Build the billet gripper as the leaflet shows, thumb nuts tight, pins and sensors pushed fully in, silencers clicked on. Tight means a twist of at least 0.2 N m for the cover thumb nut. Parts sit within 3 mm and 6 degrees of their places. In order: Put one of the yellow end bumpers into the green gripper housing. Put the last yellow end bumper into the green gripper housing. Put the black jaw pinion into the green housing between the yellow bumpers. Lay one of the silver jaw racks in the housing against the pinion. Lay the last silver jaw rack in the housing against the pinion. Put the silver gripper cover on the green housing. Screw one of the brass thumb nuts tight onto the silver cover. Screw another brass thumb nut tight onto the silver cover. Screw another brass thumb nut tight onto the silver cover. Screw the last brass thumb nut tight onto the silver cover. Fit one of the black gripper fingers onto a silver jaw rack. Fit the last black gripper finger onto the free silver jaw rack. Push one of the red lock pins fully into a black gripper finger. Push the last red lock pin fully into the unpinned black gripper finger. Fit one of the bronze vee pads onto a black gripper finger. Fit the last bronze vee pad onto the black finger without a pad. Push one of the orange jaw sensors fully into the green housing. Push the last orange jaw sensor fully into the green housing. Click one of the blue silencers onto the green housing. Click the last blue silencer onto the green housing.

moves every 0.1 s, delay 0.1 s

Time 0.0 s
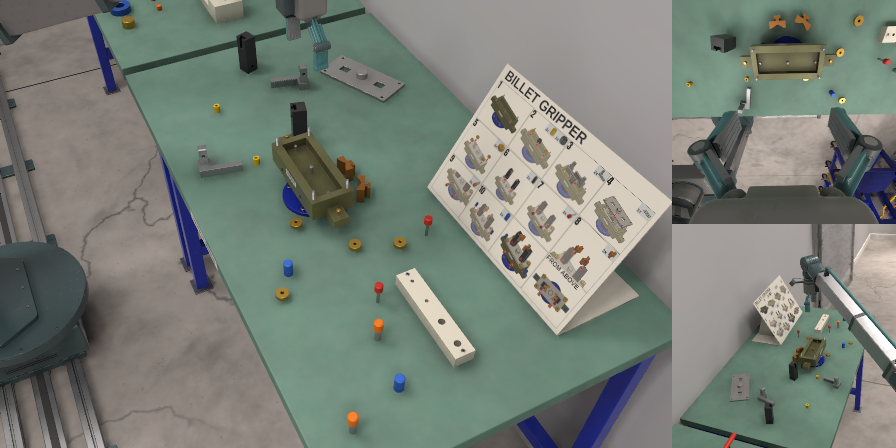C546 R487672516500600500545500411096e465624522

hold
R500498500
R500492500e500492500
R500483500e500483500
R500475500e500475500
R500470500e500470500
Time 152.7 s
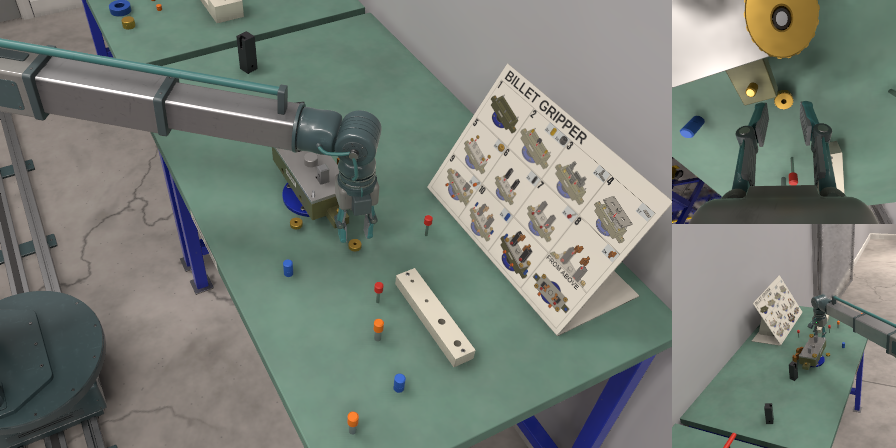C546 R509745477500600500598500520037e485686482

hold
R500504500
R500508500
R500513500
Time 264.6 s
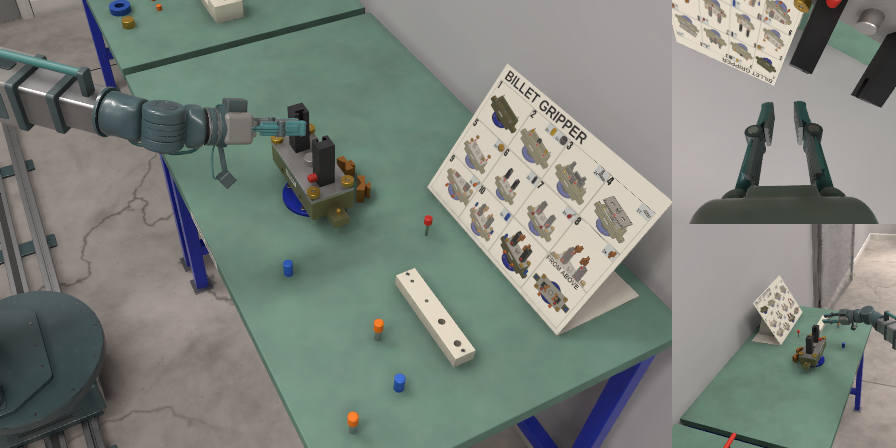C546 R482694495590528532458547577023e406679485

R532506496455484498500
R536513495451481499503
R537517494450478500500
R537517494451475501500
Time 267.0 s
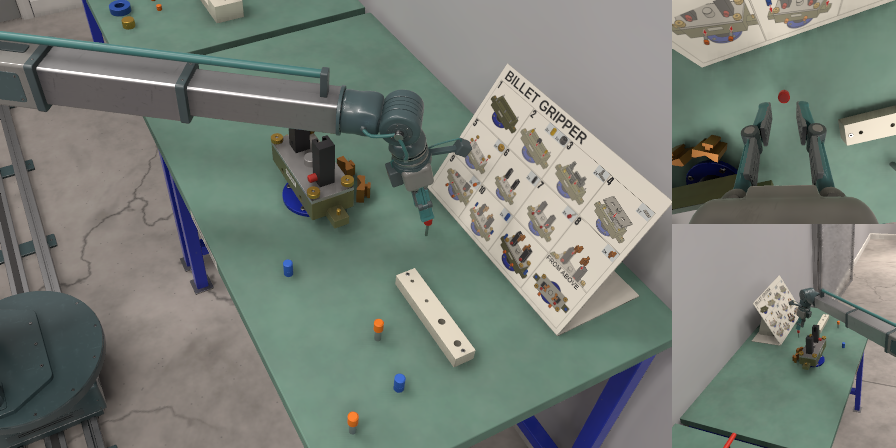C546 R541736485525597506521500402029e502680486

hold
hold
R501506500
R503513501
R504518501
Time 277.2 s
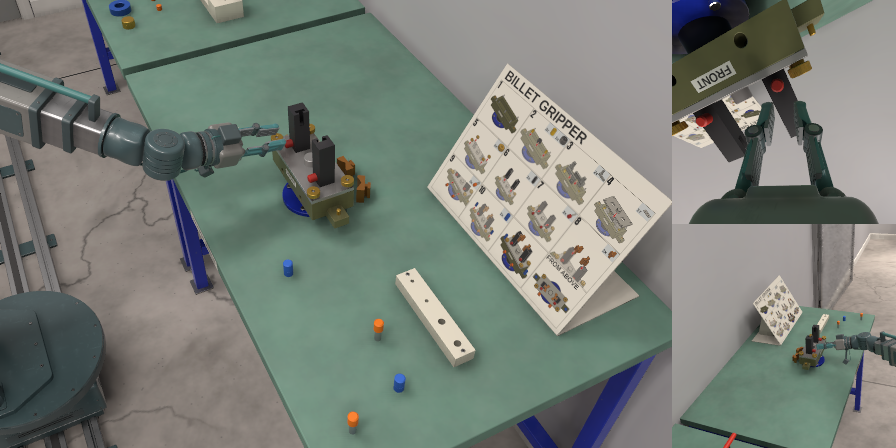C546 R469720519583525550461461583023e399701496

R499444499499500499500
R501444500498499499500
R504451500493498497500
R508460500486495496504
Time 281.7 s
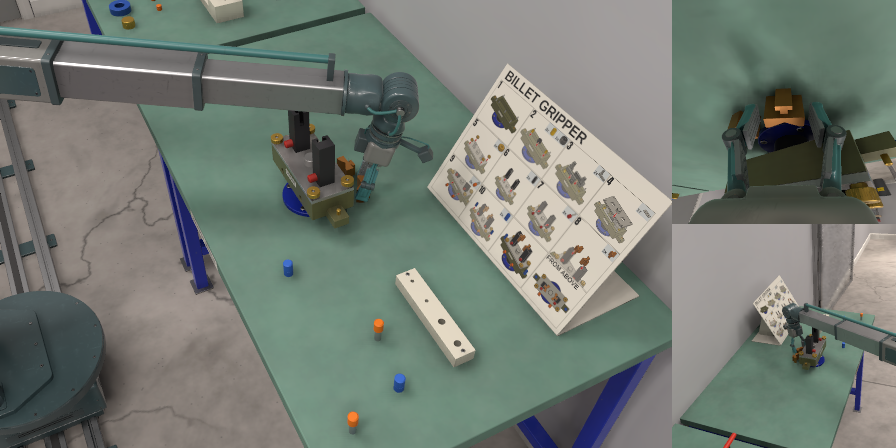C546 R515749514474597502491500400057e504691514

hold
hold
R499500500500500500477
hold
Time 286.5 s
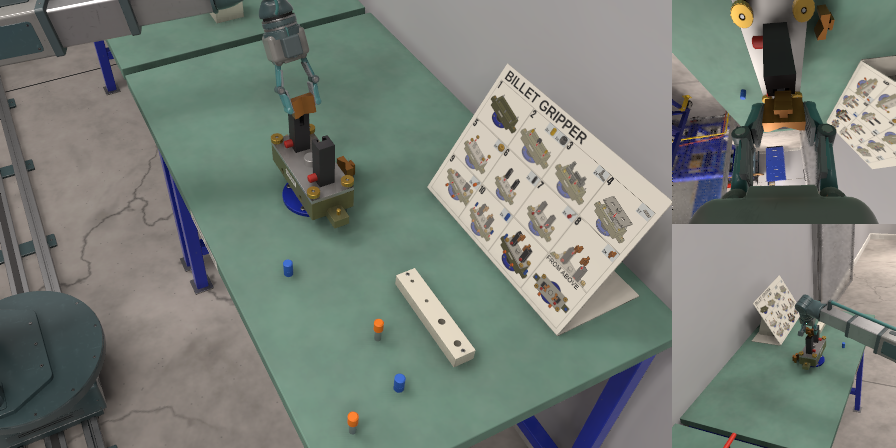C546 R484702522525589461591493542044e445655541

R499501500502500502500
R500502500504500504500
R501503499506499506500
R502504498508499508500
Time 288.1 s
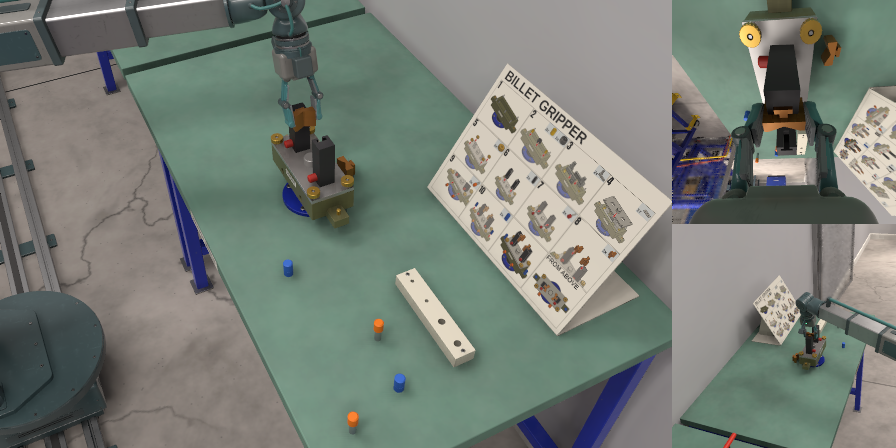C546 R485710521511596476591500542044e453657533

hold
hold
R500502500500500500510
R500500500500500500507
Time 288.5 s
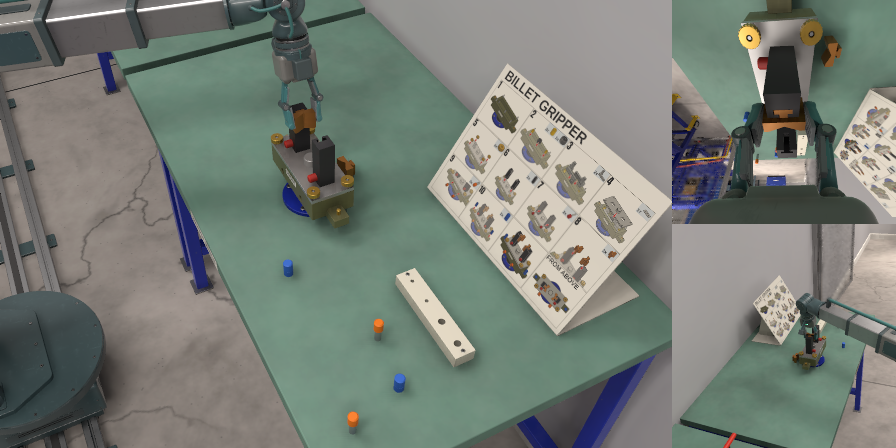C546 R485711521511596476591500542044e453658533

hold
hold
hold
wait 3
R500494500
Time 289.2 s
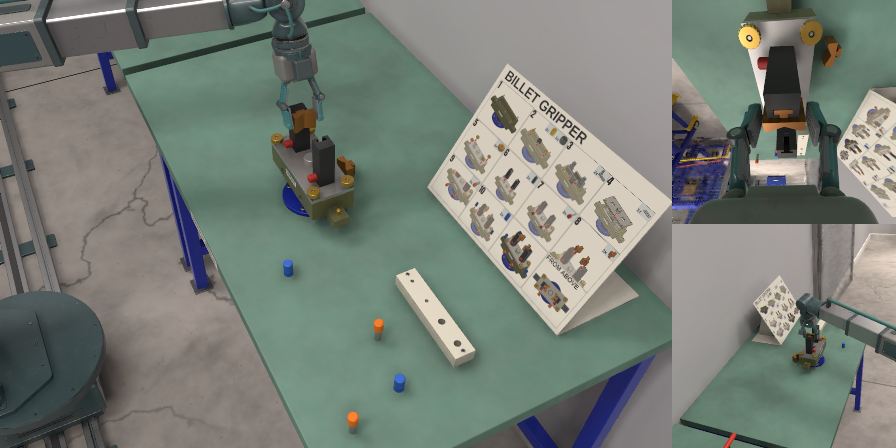C546 R485711521511596476591500542051e453658533

R500488500
R500479501500503499500
R501473501501508498500
R503473502503519496500
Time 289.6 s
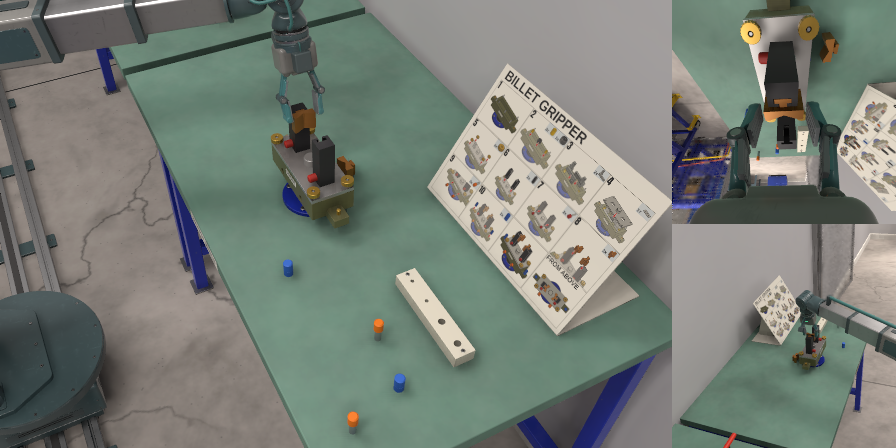C546 R485707521511596476591500541051e453655533

R505477502505530494500
R507486502507541492500
R508494503508549490500
R509498503508554490500
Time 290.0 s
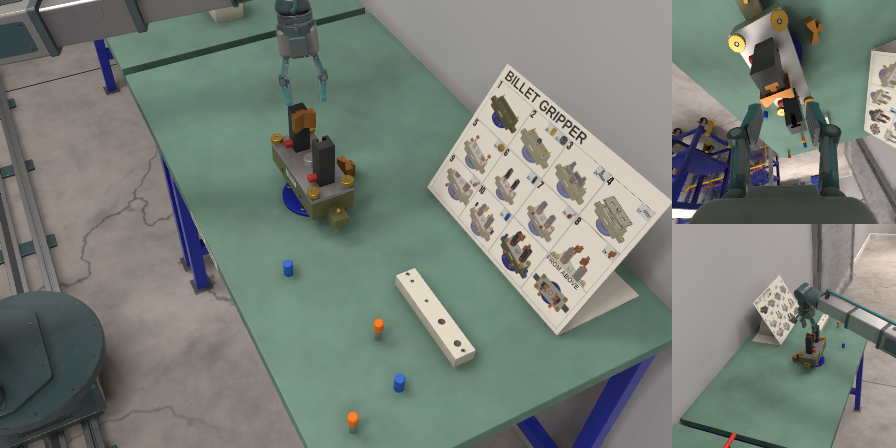C546 R486698522510597478599490501051e456648533

R509500503509556490503
R509500503508557490500
R509500503508557491500
R509499504508557491500
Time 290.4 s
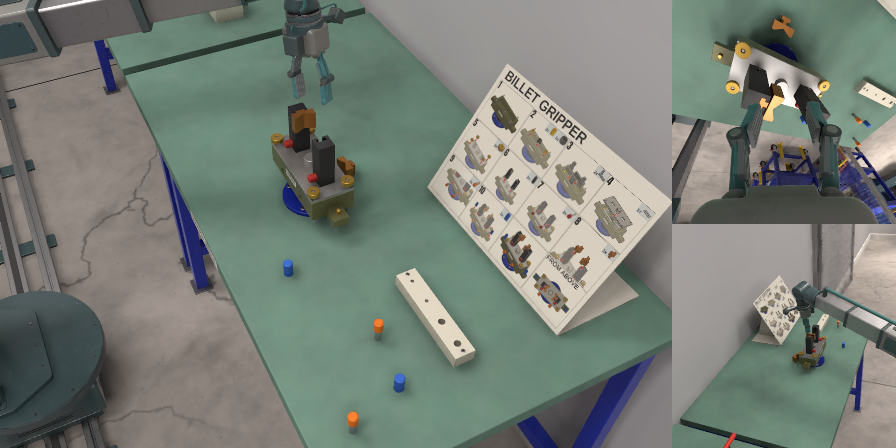C546 R490698523508598481574481436053e460647532

R509499504508557492500
R508500504507557492500
R509500503507557493500
R509500504507557494500
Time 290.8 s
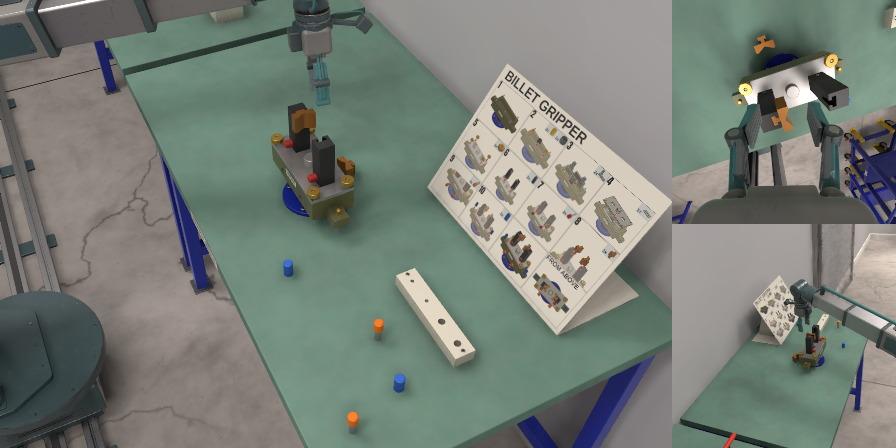C546 R493698525507599485512484402054e464646532

R509499503507557494500
R509500504506557495500
R509500504506557495500
R509500504505557496500
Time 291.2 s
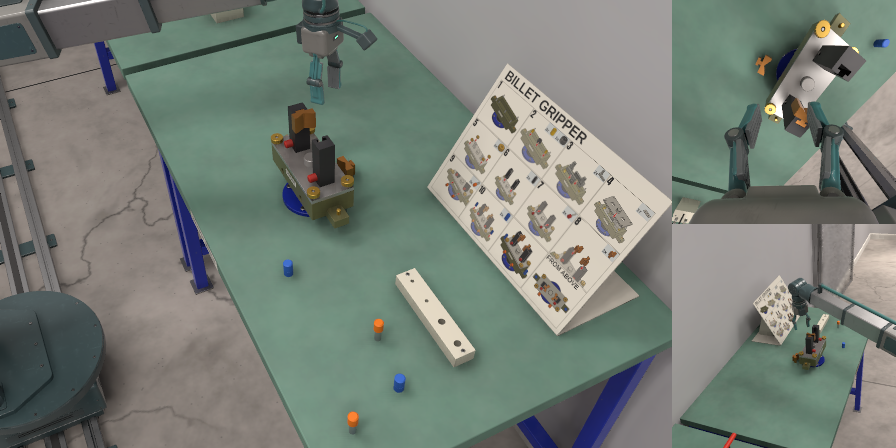C546 R496698526505599489451493413054e468645531

R509499503505557496503
R509499504505557497500
R508500504505558497500
R508500503505558498500
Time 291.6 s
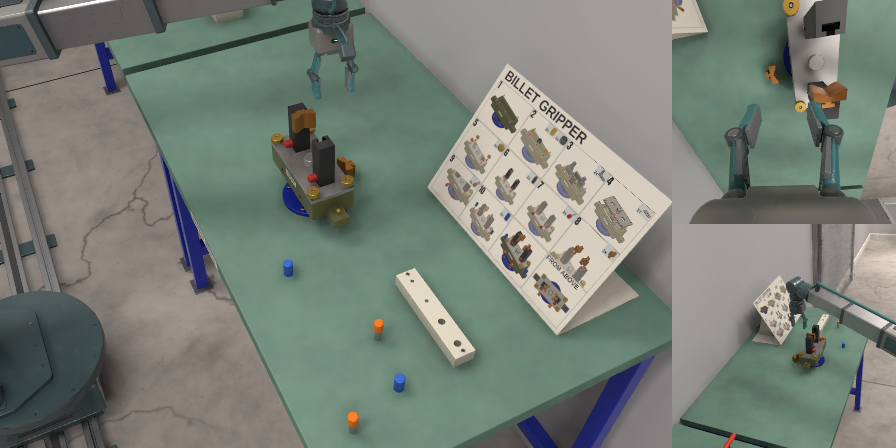C546 R499698527503600492406500466054e473645530

R508500503504558498500
R509499503504557499500
R509500504503557499500
R509504503503553500500
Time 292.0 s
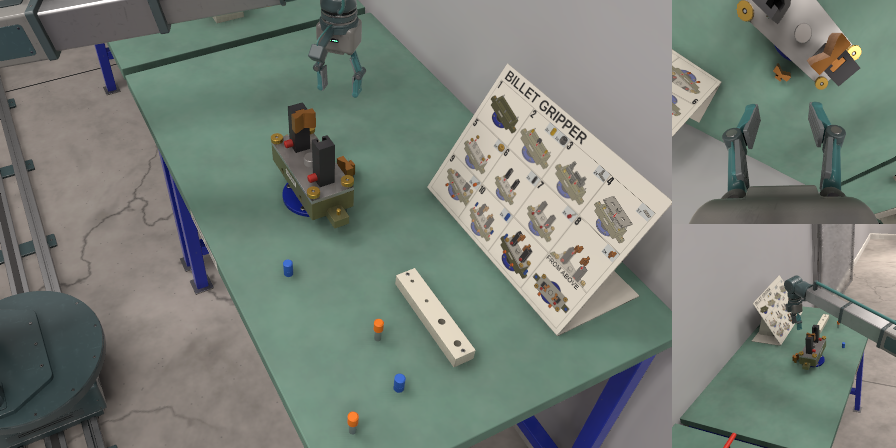C546 R503697529501600497411503546057e477645529

R507510503503547500500
R505520502502535500500
R503529501501523500500
R502539501501512500500
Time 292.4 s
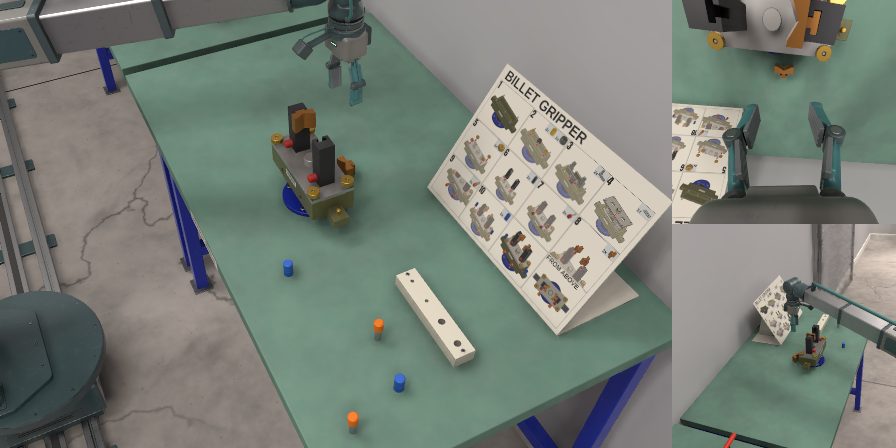C546 R505702530500600499447501585057e480648529

R501544500
R500548500
R500549500500500500500
R500549500
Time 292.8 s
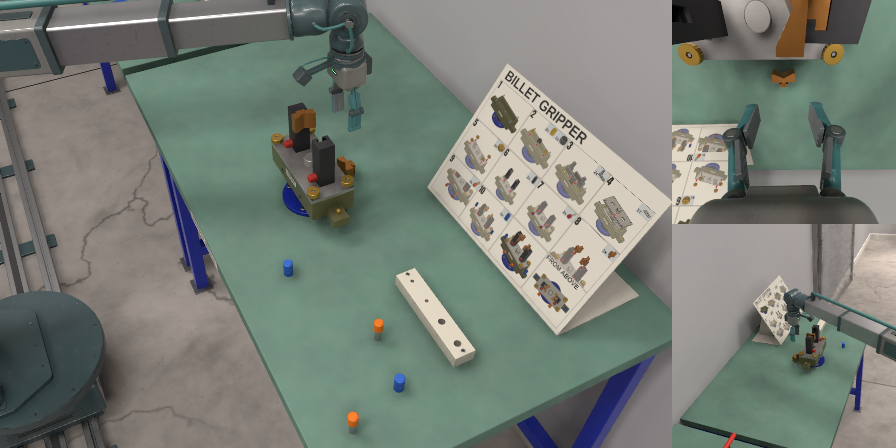C546 R505716530500600500454500589057e480661529

R500548500
R500544500
R500539500
R500530500
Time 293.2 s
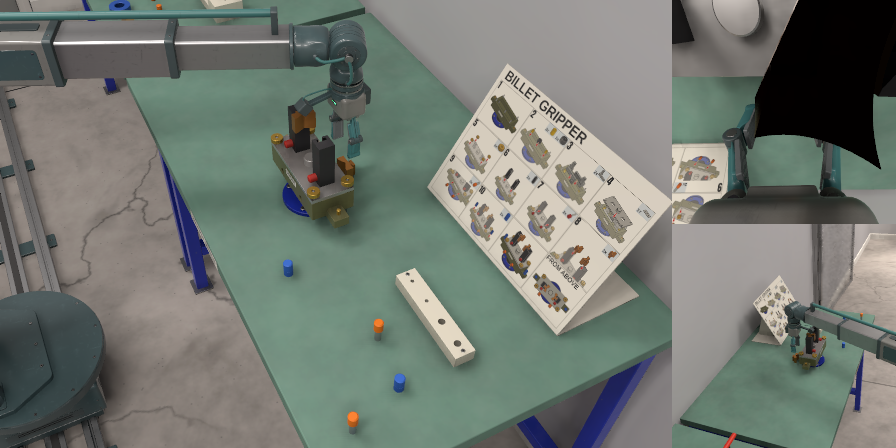C546 R505735530500600500454500589057e481676529

R500520500
R499511500
hold
hold
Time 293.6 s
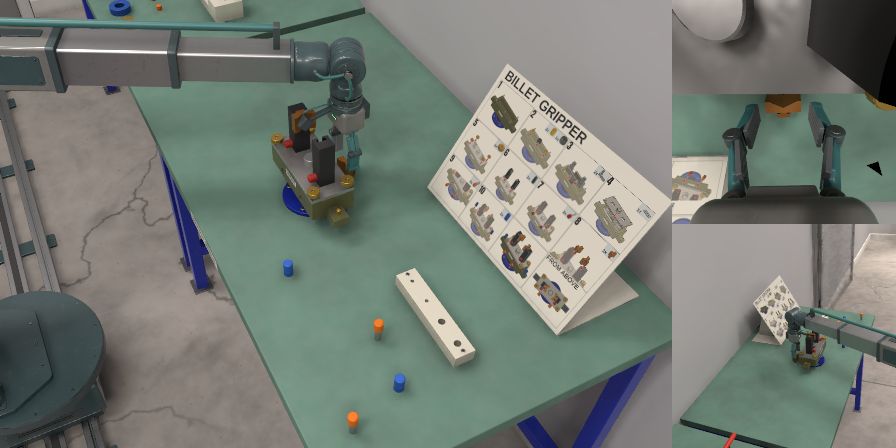C546 R505742530500600500454500589057e480684529

hold
R500503500
R501508500
R501515500
R501520500
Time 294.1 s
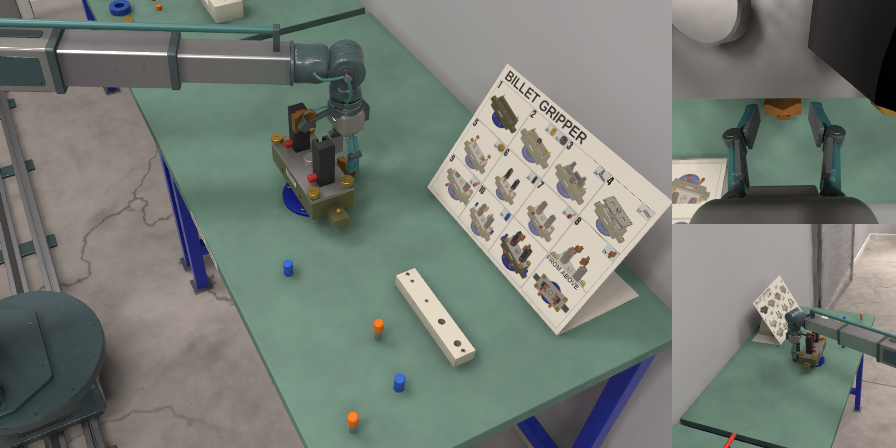C546 R505743530500600500454500589057e480685529

R500519499
R500515499
hold
hold
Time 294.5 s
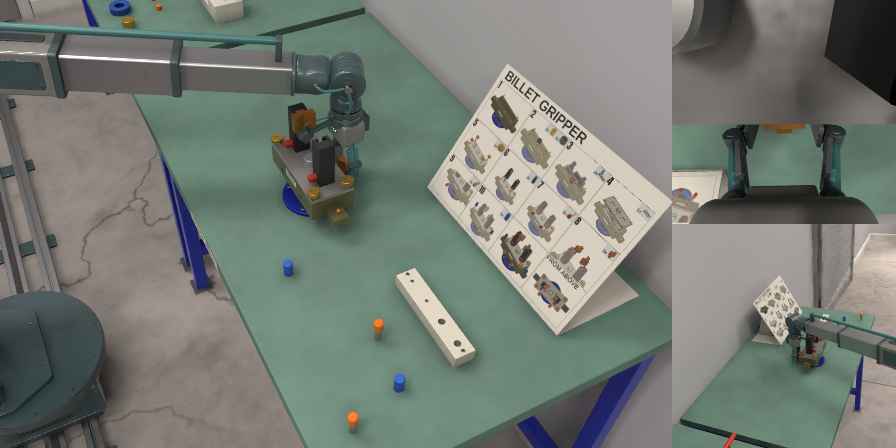C546 R505750529500600500453500589057e481691528

R500501500
R500500500500500500477
hold
R500500500
hold
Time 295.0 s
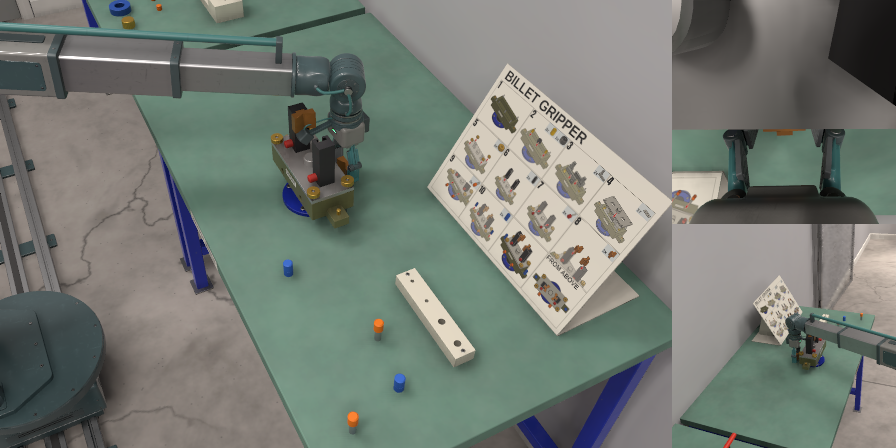C546 R505751529500600500453500589052e481692528

hold
hold
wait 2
R500495500
R500487500
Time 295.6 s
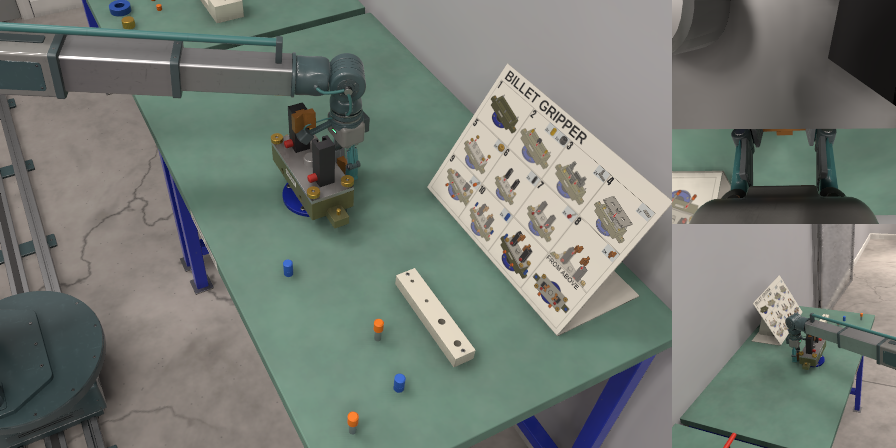C546 R505751529500600500453500589044e481692528

R500473500
R499461500
R500450500
R500444500
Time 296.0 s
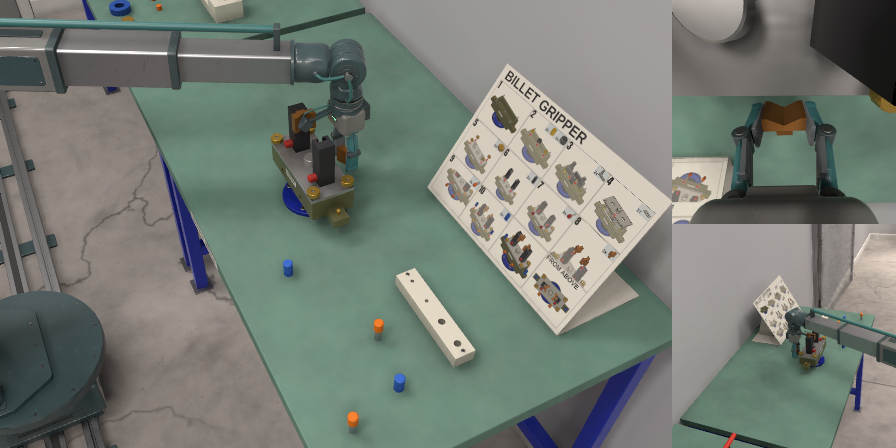C546 R505741529500600500453500589044e481685528

R500441500
R500440500
R500440500
R500442500500498500500
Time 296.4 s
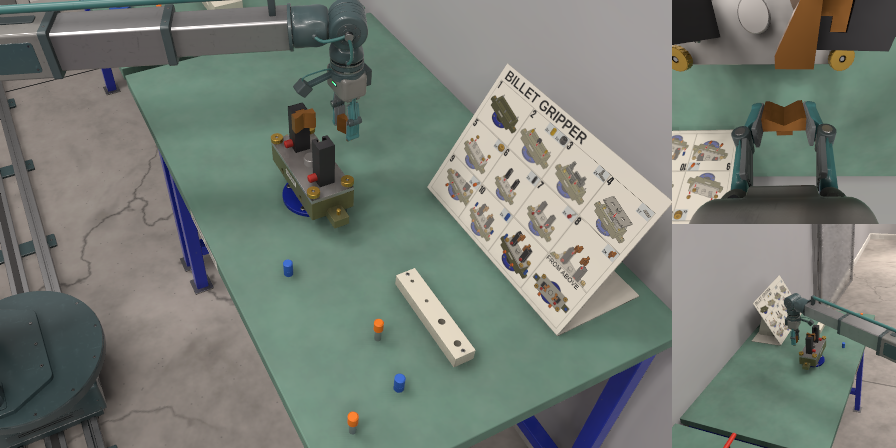C546 R505720529500600500453500589044e480666528

R499448499500492500500
R498457498501484501500
R497470495501472501500
R497482493502461501500
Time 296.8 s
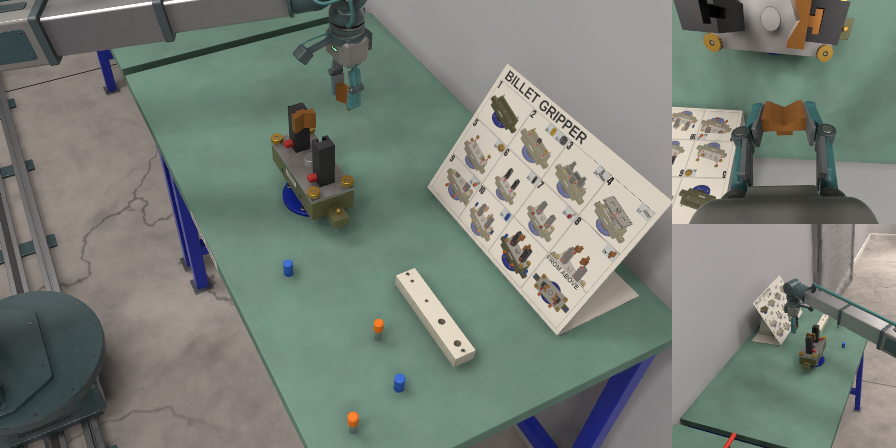C546 R505702529500600501442499582044e480650528

R495491491502452501500
R495497490503447501500
R494499490503444500500
R495500490504443500500
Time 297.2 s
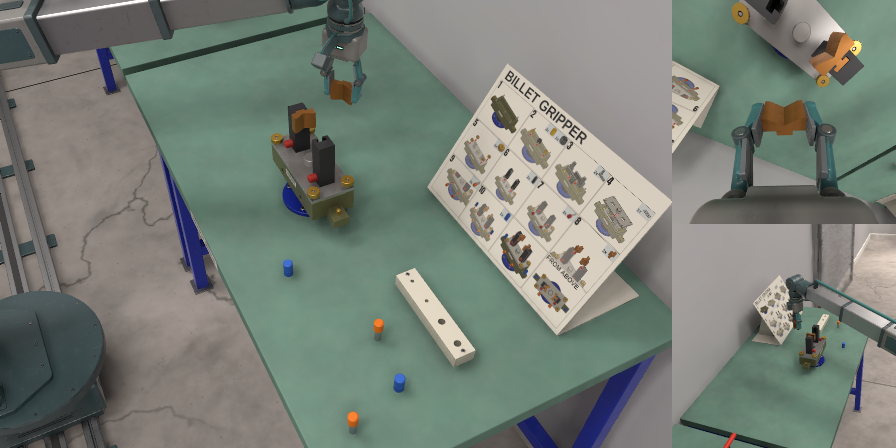C546 R504698526498600502410497543044e480645525

R494500490504443500500
R495500490504443500500
R495499490504443499500
R494499490505443499500
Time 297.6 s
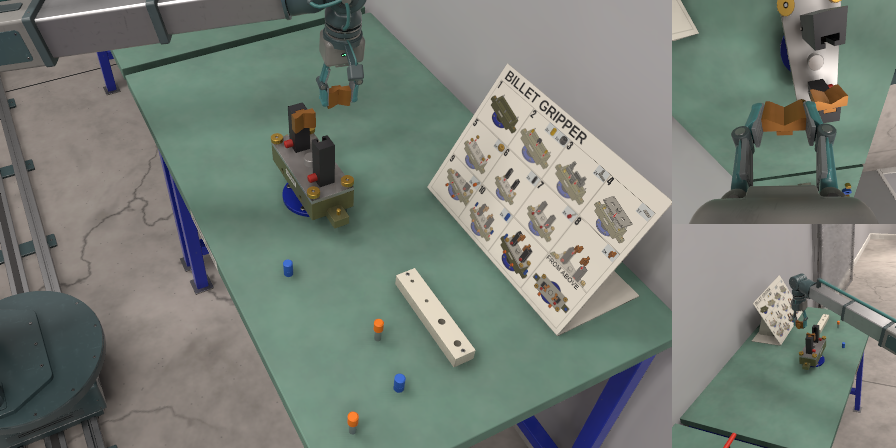C546 R502699523495600505404497473044e479646520

R494499490506443498500
R494500490506443498500
R495500490506443497500
R495500490506443497500
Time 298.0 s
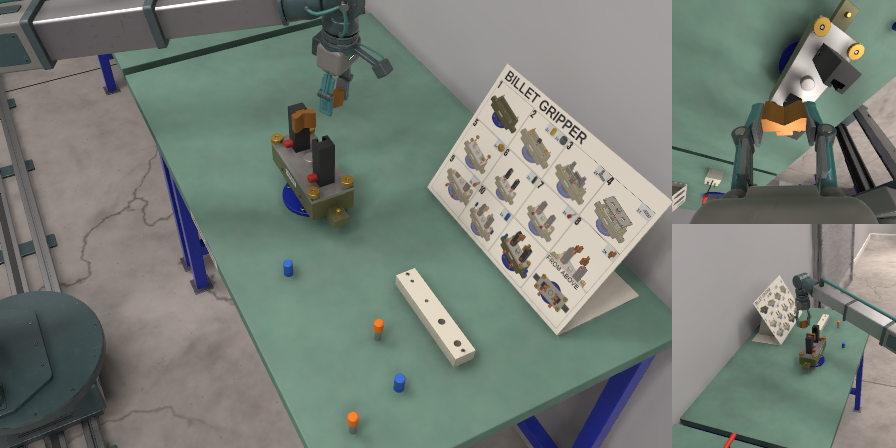C546 R500699519493599508445503417044e479646516

R495499490506443497500
R494499490507443497500
R494499490507443496500
R494500490508443496500
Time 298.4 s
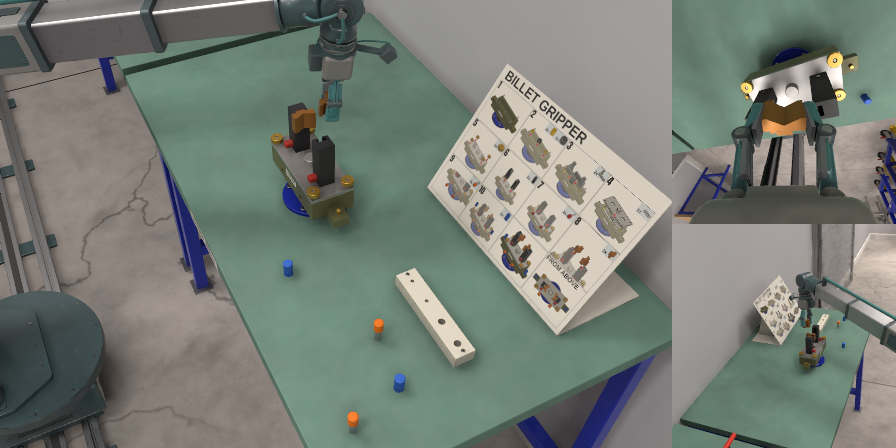C546 R497699515491599510522512403044e478646511

R495500490508443496500
R495500490508444495500
R495499490508444495500
R494499490509444494500
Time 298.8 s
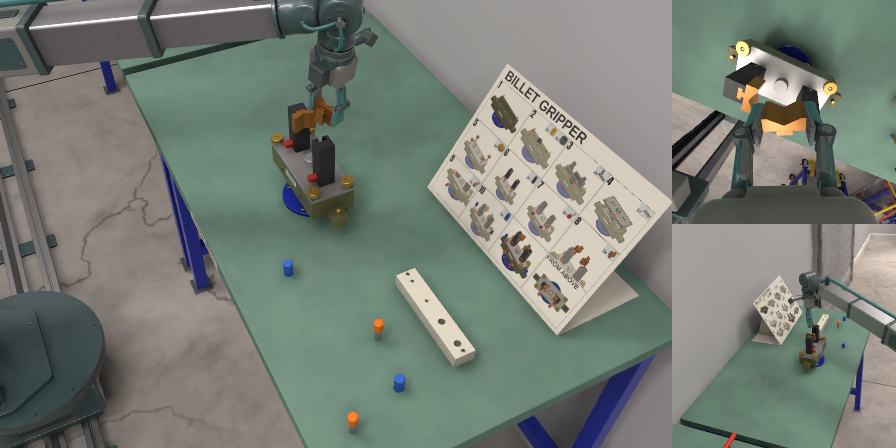C546 R495699511488599513580517443044e478647507

R494500490509444494500
R494501490510445494500
R495502491508452495500
R496504493507460495500
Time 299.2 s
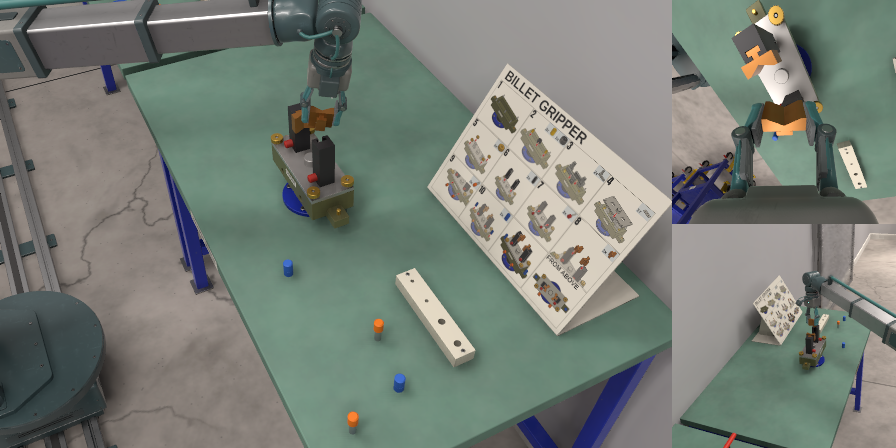C546 R493699508486598515599513509044e477647502

R498505495505473496500
R499505497503484498500
R499503498501492499500
hold
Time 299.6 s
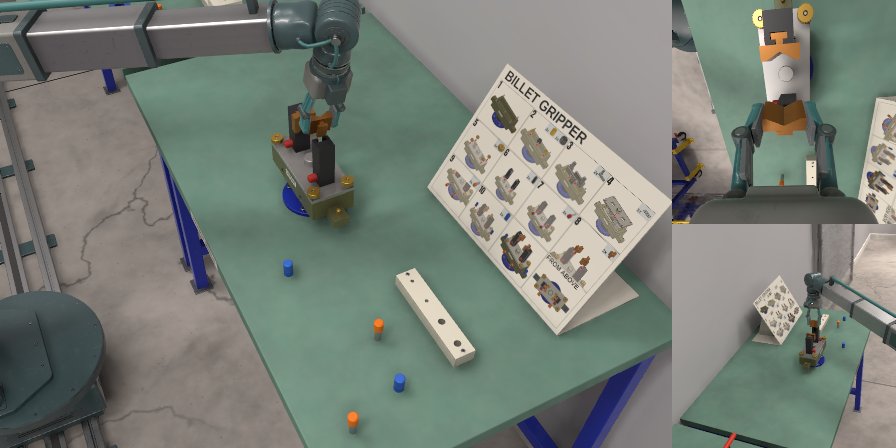C546 R492701506485598516591507541044e476649500

hold
R500499500
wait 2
R500501500
R500503499499499500500
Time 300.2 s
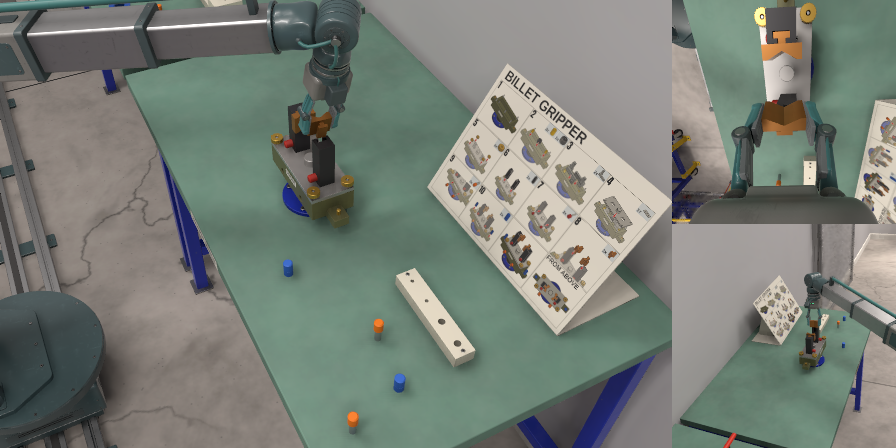C546 R492701506485598516590507542044e476649500

R500504499
R500503500
R501502500
R502501499500500499500
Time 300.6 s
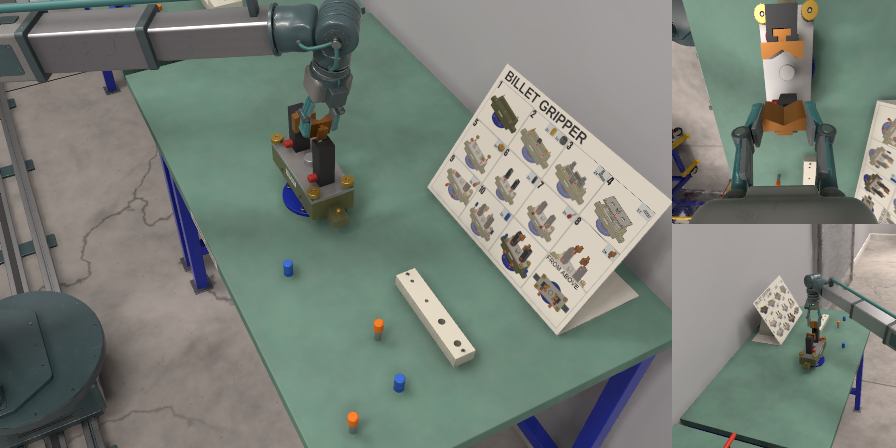C546 R492703506485598515590507543044e476650500

R501502499498500498500
R500502500496500496500
R498503502494499494500
R498504502492499492500
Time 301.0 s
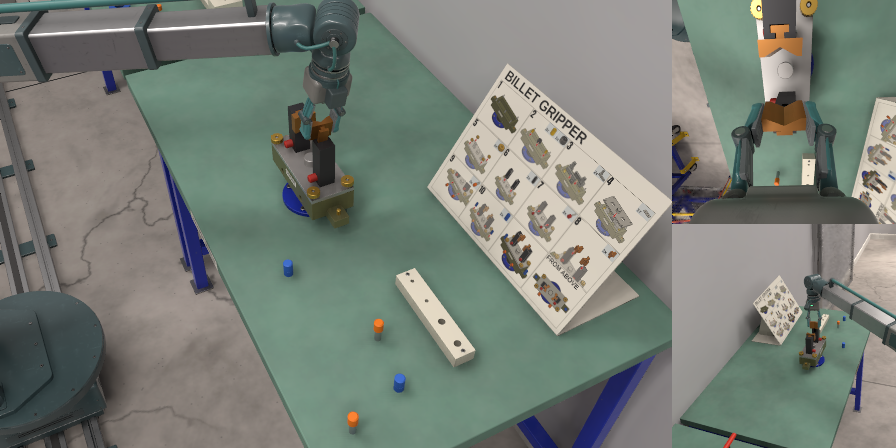C546 R493704506488599512590506543044e475651501

R498505502491499491500
R498505502491500491500
R498505502493500493500
R499505501
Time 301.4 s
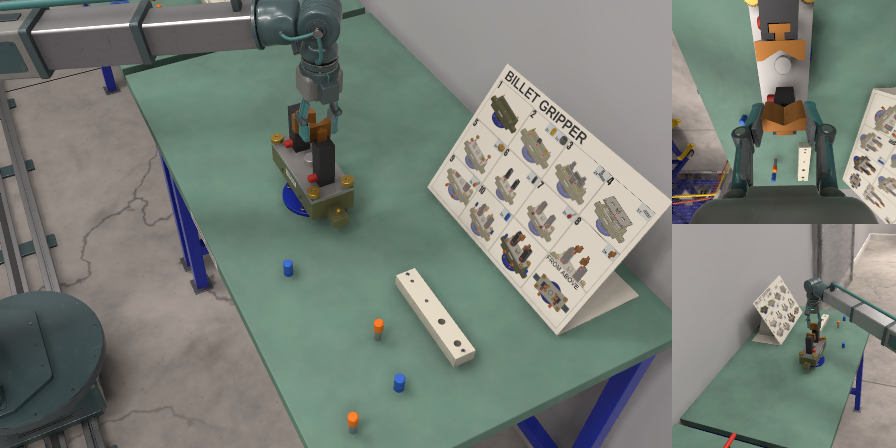C546 R492706506497600502590502543044e469652507

R499506501
R500506500
R500506500
R500505500
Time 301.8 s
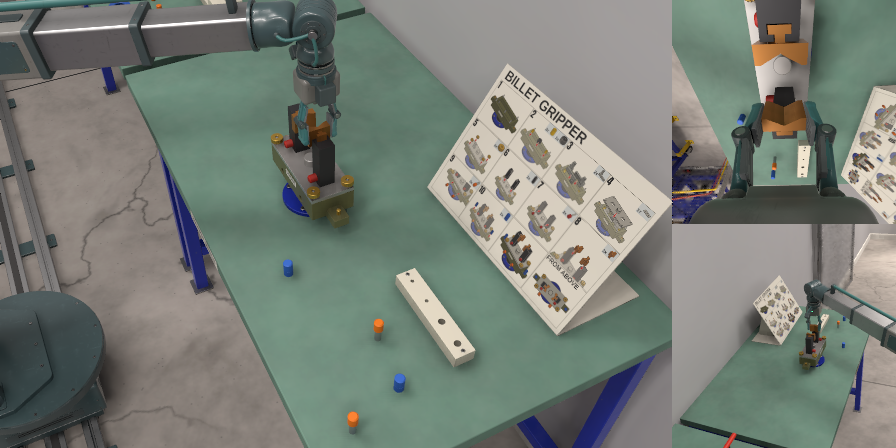C546 R492708507500600499590500543044e467654509

R500505500
R500505500
R500506500
R500506500
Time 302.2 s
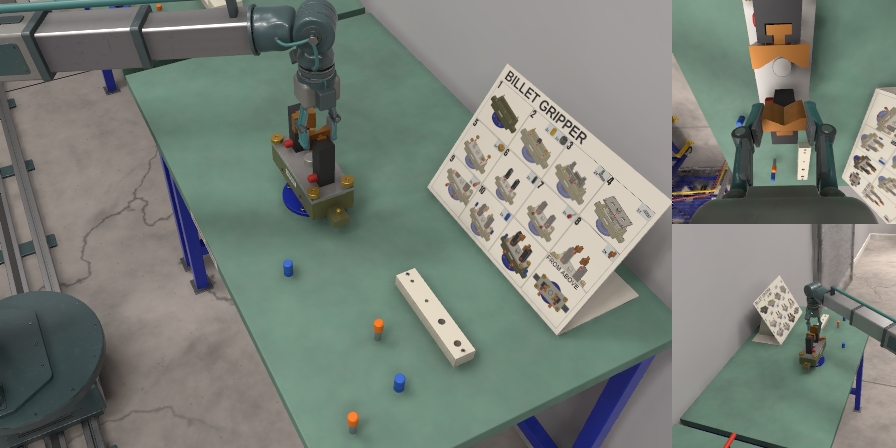C546 R492710507500600499590500543044e467656509

R499504500
hold
R500502500
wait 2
R500502500500500500510
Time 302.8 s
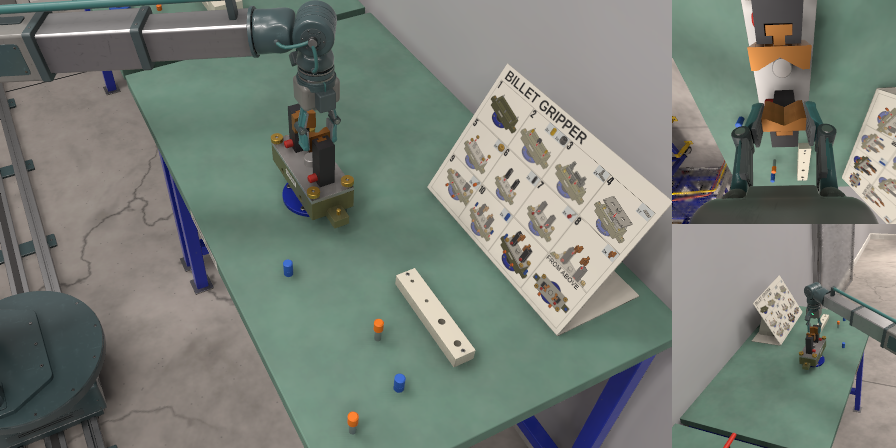C546 R492711507501600499590500543044e467657509

R500500500500500500507
hold
hold
hold
